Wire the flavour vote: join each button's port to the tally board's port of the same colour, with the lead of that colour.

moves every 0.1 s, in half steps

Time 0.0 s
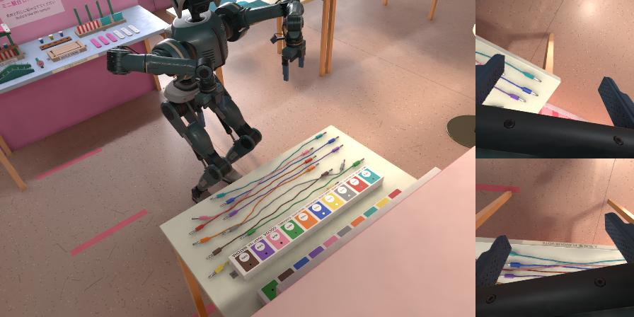C543 R454729553500600500559500580110e380662555 L538718604500600499560501580110e543678678

hold
R500496500 L500496500
R500486500e500486500 L500486500e500486500
R500470500e500470500 L500470500e500470500
R500458500e500458500 L500458500e500458500
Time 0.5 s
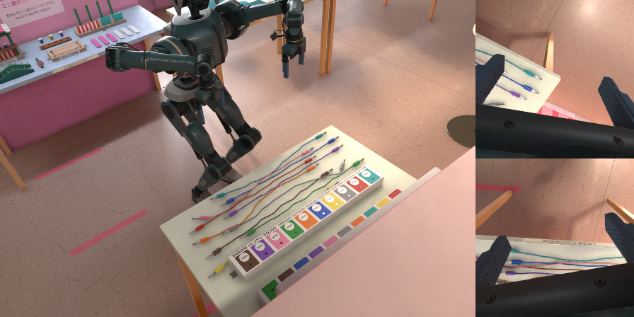C543 R454726553500600500559500580110e380659555 L538714604500600499560501580110e543675678

R500450500e499454503 L500450500e499454498
R500450500e499456503 L500450500e497454499
R500456500e500460500 L500456500e500458500
R500460500e500460500 L500460500e500460500
R500460500e500460500 L500460500e500460500
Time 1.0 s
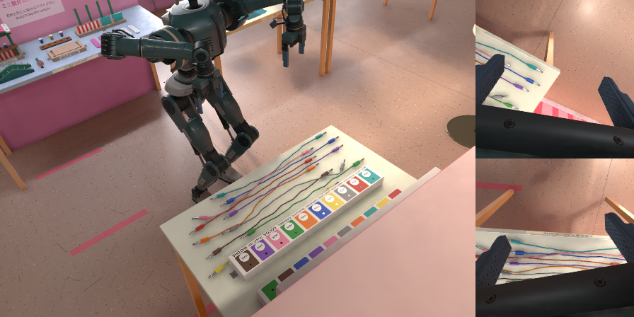C543 R454712553500600500559500580110e380647556 L538701604500600499560501580110e543663678

R500460500e500460500 L500460500e500460500
R500460500e500460500 L500462500e500460500
R500464500e500462500 L500464500e500462500
R500464500e500462500 L500464500e500464500
R500464500e500462500 L500462500e500462500
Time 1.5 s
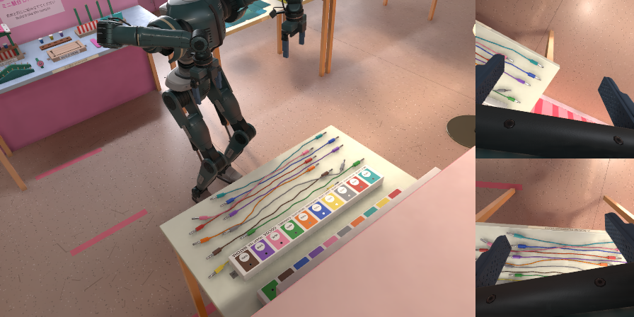C543 R454702553500600500559500580110e380637556 L538690604500600499560501580110e543652678

R500462500e500462500 L500462500e500462500
R500470500e501464497 L500470500e503466501
R500482500e503472496 L500482500e504476503
hold
hold
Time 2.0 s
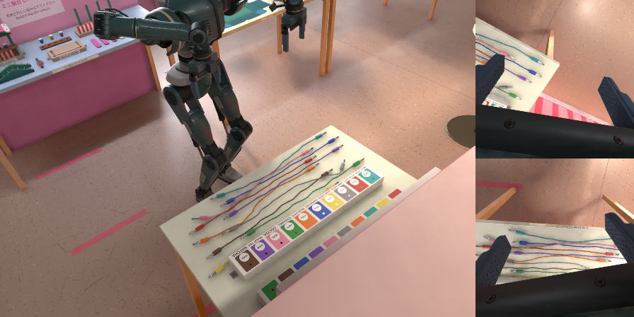C543 R454697553500600500560500580110e380629555 L538685604500600499560501580110e543645678

L500500500
hold
hold
B502499499
B508496496
B516492493
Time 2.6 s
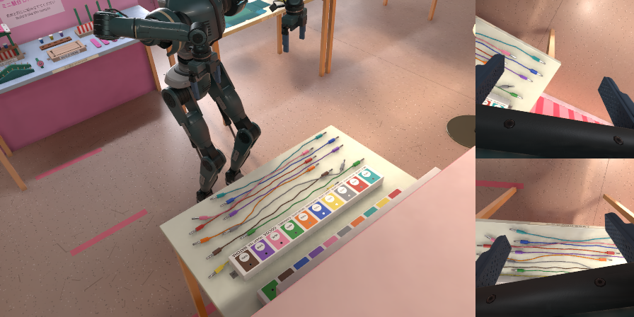C543 R454696551500600500560500580110e380629554 L538685601500600499561501579110e544645676

B525487489
B533483485
B540479481
B546476478
B551473476
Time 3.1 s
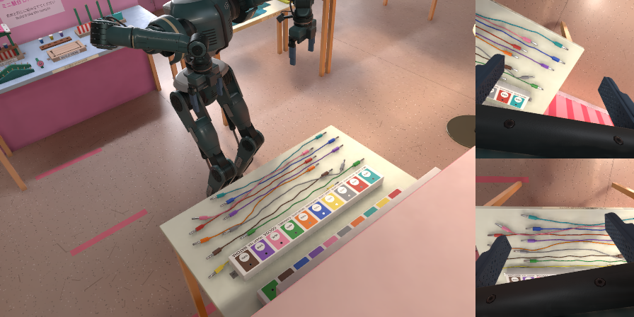C543 R456697529500600500565500576110e382629539 L543685573500600499566501575110e553645650

B556470474
B559468473
B561467472
B561467471
B561468471
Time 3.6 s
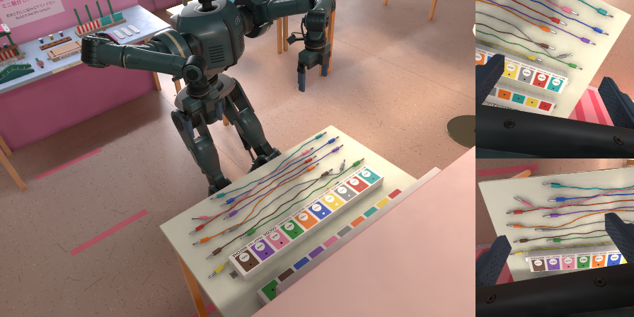C543 R456697493500600500573500569110e383629511 L547685528500600499574501568110e564645605

B560469472
B557470474
B553471475
B548474477
B542478480
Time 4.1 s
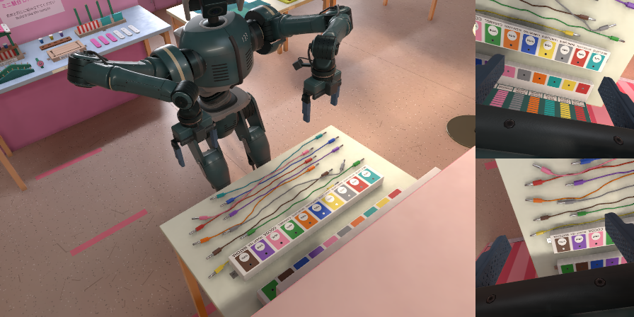C543 R452697462500600500579500561110e381629486 L546685488500600499580501560110e571645561

B535482484
B528486487
B520490491
B511494495
hold
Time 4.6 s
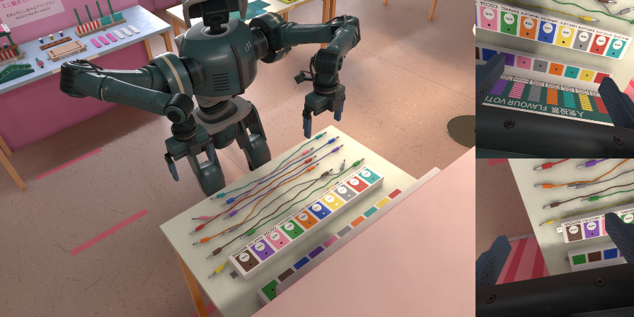C543 R450697449500600500581500559110e380629474 L545685472499600500582501558110e573645542

hold
hold
hold
hold
Le499492503
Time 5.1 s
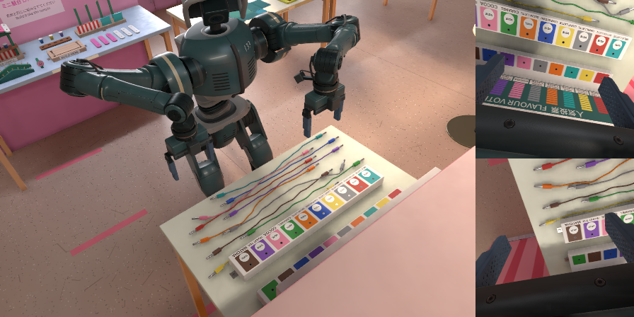C543 R450697450500600500581500559110e380629475 L545685473499600499582501558110e573645542

Le495474507
Le490458510
Le484450513
Le481452511
Le478454510
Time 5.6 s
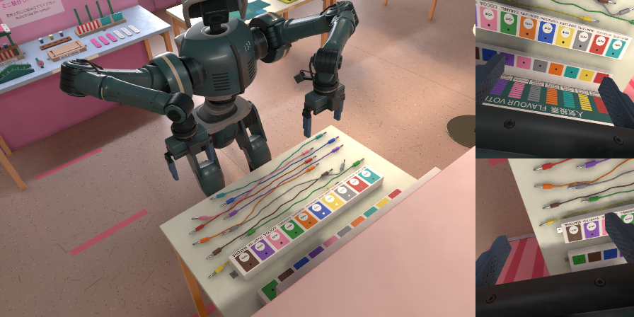C543 R450697450500600500581500559110e380629474 L545685473500600499582501558110e569635544

Le477456508
L500498500e476460506
Re506484506 Le484476504
Re512472514
R503500501500500500460e513468516 L500502500500500500460
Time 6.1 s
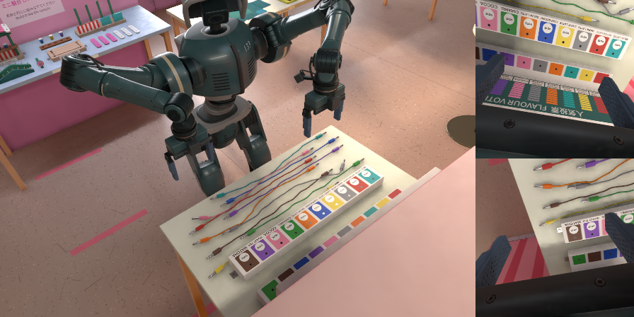C543 R450697450500600500581500559110e381626476 L545685473500600499582501558108e565627546

R506506499502506495460e505486509 L504508495497494504460
R510512497505514488460 L509516491493488508460
R516520496510524481460 L513528486490480515460
R522526495512532477460 L515536482487474521460
R526528490514540472460 L517542477484470525460
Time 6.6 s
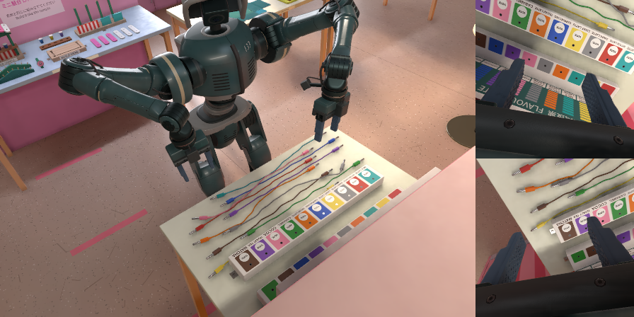C543 R454701449515599506590483541068e379628476 L548692469488599490570516570063e570632548

R530528488516544468460 L515542473482466529460
R531526485515544466460 L510540474480466530464
R530524481515544466468 L509538472479466532500
R529520479515546466500 L508534473479466532500e534538524
R528518475515546466500 L507532471479466532500e531536526
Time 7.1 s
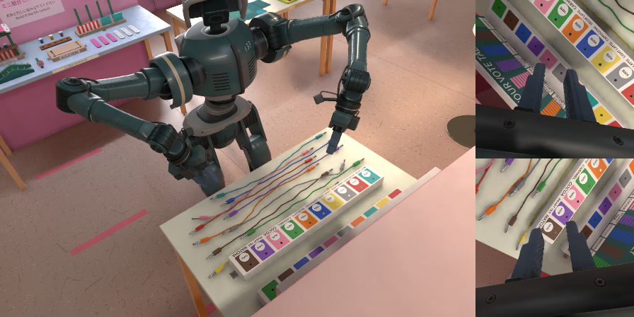C543 R462708444548587507588452497023e372642474 L551702462467588465536545581023e580642554

R526516472514544467500 L504526470479464532500e528536526
R524514468513544465500e475548509 L505524472479464532500e525538525
R520510466513546465500 L505520472479464532500e523538524
R517506465514546467500 L507518471479464532500e521538525
R514506463514544467500 L509514472479464532500e516532516
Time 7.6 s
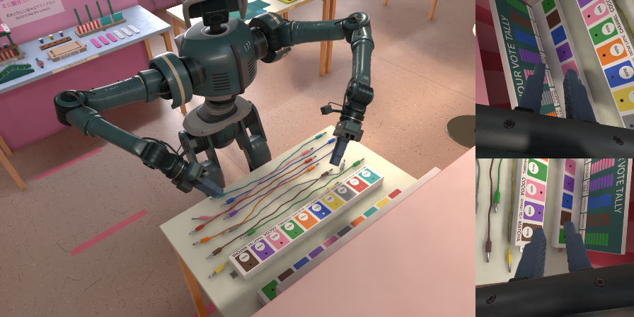C543 R468710436571570493563433461022e365654477 L552707455460569440496564577023e587652560

R510508460514544467500 L512514473479462532500e512528514
R506506458514546467500 L516514475480460530500
R502506458514546467500 L517512477482460529500
R496504456513546465500 L520512478482460529500
R492506457514546467500 L522514481483458528500
